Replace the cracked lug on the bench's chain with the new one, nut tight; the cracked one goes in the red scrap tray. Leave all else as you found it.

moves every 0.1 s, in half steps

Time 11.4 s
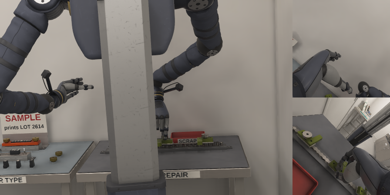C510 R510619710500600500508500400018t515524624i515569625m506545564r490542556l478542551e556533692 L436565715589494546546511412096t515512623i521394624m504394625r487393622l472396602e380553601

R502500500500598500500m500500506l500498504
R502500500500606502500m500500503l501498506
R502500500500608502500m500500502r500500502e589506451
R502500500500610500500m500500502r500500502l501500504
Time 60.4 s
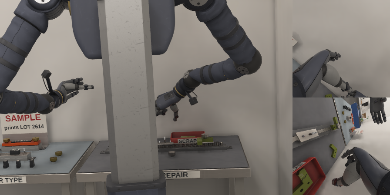C510 R511611742491584553401500483051t515502625i515592625m506544574r490541566l478540559e581547663 L436565716589494546546511412096t515512623i521394624m504394625r487393622l472396602e380553601

R406504511498464500500
R414514511498468500500
R430532509498474499500
R452540506500484498500
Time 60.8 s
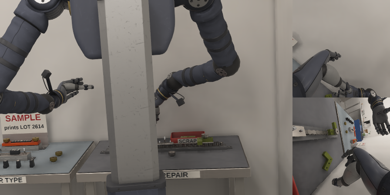C510 R490615744477585547410500457051t515502625i515592625m506544574r490541566l479539560e564549673 L436565715589494546546511412096t515512623i521394624m504394625r487393622l472396602e380553601

R474536502500492500500
R489526499
R498510500
hold
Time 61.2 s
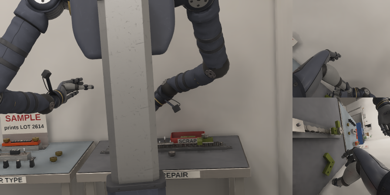C510 R486621744476585546411500453051t515502625i515592625m506544574r490541566l479539560e558551675 L436565715589494546546511412096t515512623i521394624m504394625r487393622l472396602e380553601

hold
hold
R502514500
R504528499
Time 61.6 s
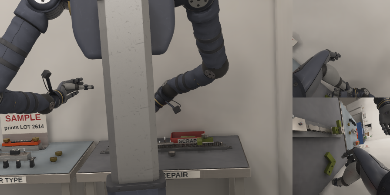C510 R486623744476585546411500454051t515502625i515592625m506544574r490541566l479539560e557551675 L436565715589494546546511412096t515512623i521394624m504394625r487393622l472396602e380553601

R502534500
R500534500t500503500i500495500
R500532500t500511500i500487500
R500526500
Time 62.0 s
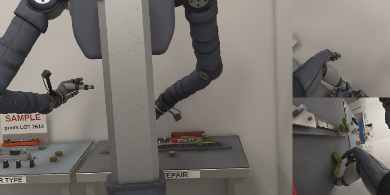C510 R486629744476585546411500454046t515505625i515587625m506544574r490541566l479539560e552552675 L436565715589494546546511412096t515512623i521394624m504394625r487393622l472396602e380553601

R500514500t500510500i500495500
Rt500498500i500499500
Rt501506500i501492500m500500499r500500499l500500499
Rt501513499i502483498m500500497r500500497l500500497
Rt501520498i502479497l501500497
Rm500500497r500500497
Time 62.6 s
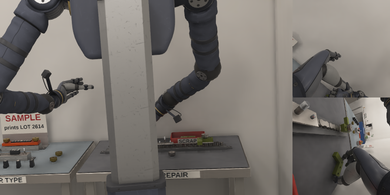C510 R486631744476585546411500454037t515510625i515580625m506544572r490541565l479539558e550552675 L436565715589494546546511412096t515512623i521394624m504394625r487393622l472396602e380553601

R502498500t501522497i502479497m500500497r500500497l501501497
R500484498m500500497
R500466498500502500500t502521497m500500497r500500497
R505444495500504500500m500500497r500500497l500500498
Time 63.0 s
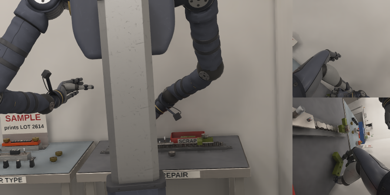C510 R486629744476585546411500454036t515511625i515580625m506544569r490540561l480540555e554552674 L436565716589494546546511412096t515512623i521394624m504394625r487393622l472396602e380553601

R511428485500508500500
R522430464500518500500m500500497r500501497l500500498e590490472
R536442444500526500500
R544464427500532502500m500500497l500501498
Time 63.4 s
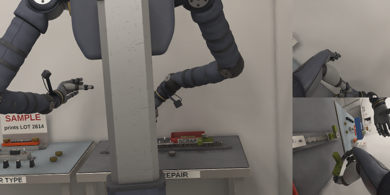C510 R491613737483585549406501466036t516511624i515580625m506544565r491541558l479540553e572550668 L436565716589494545546511412096t515512623i521394624m504394625r487393622l472396602e380553601

R546484421500536502500m500501498r499501498
R548498418500536502500
R548502420498534500500
R546508427498532500500r500501499l500501500e526514395
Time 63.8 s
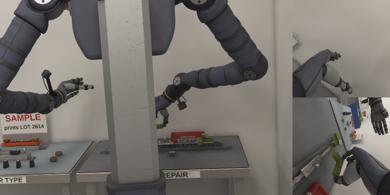C510 R503611719496585552400500492037t516511624i515580625m506545563r490542556l479541551e587551648 L436565715589494545546511412096t515512623i521394624m504394625r487393622l472396602e379553601

R540514439500530500500e510516399
R528522456502520500500
R515522476502510500500
R506514490
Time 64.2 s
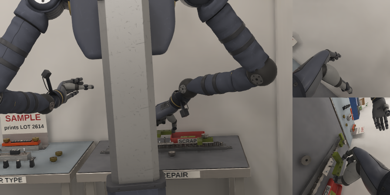C510 R509615709504585553400499508037t516511624i515580625m506545563r490543556l478542551e588553632 L437565715589494545546512412096t515512623i521394624m504394625r487393622l472396602e380553601

R501506498498502499500
hold
R500500500500500500500
hold
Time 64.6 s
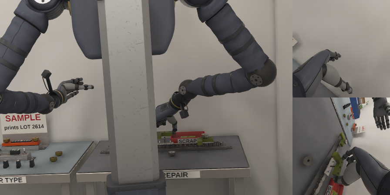C510 R510616709504585552400500509037t516511624i515580625m506545563r490543556l478542551e588554632 L436565716589494546546511412096t515512623i521394624m504394625r487393622l472396602e380553601

hold
hold
R498504500500498500500
R499508502500496500500
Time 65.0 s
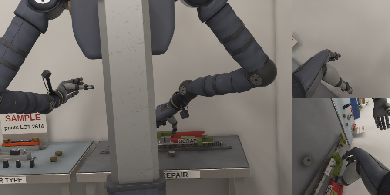C510 R510616709504585552400500508037t516511624i515580625m506545563r490543556l478542551e588554632 L436565715589494546546511412096t515512623i521394624m504394625r487393622l472396602e380553601

R500510502
R500510500
R498512499
R500512498
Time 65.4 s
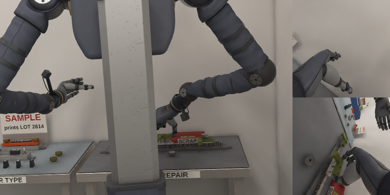C510 R509618709504585552400500507037t516511624i515580625m506545563r490543556l478542551e587554633 L436565715589494546546511412096t515512623i521394624m504394625r487393622l472396602e380553601

R500510500
R500510500
R500510500
R500510500
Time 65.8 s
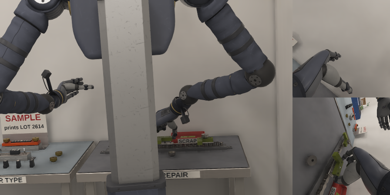C510 R509621709504585552400500507037t516511624i515580625m506545563r490543556l478542551e587554633 L436565715589494546546511412096t515512623i521394624m504394625r487393622l472396602e380553601

R500512500
R500512500
R500510500
R500506500
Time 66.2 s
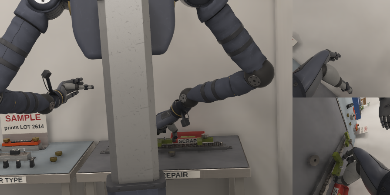C510 R509624709503585552400500507037t516511624i515580625m506545563r490543556l478542551e586554634 L436565715589494546546511412096t515512623i521394624m504394625r487393622l472396602e380553601

hold
Rt500521497
hold
Rt500519498i502481497
Rt500509499i501491499
R500502500t500499500i500501500
R500500500t500498500i500502500
Rt500497500i500503500
R500488500t500497500i500504500
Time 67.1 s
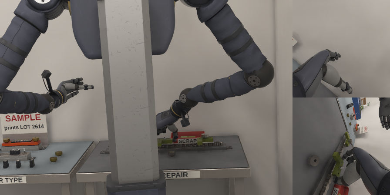C510 R509624709504585552400500507040t515508624i514582625m506545563r490543556l478542551e586554633 L436565715589494546546511412096t515512623i521394624m504394625r487393622l472396602e380553601

R500472500t500502500i501500500m500499509r500498507l500498506
R503462495496494499500t500506500i501495500m500499511r500498510l501498508
R505460488490486500500t500501500i500499500r500498509l501498508
R508466484485478499500t500505500i500495500
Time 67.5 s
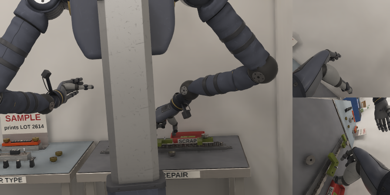C510 R510616707501587549400500502036t515511624i515581625m506544573r490540565l479539558e591550636 L436565715589494546546511412096t515512623i521394624m504394625r487393622l472396602e380553601

R511478479481472497500t500504500i500496500
R511490477478470495500t500504500i500495500
R508496475478470493500t500504500e510478541
R508500475478470493500t500501500i500498500
